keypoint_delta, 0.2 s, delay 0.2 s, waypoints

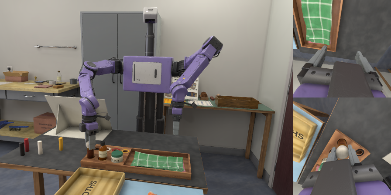R -262 439 935, 0 100 0, -58 0 81, 38. L 168 381 1036, 0 100 1, 16 -1 99, 94. Base. Camera 533, 1 20 98, 100 -3 0

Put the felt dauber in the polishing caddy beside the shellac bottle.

R500516498479501532523501471 L500500499 B500500500
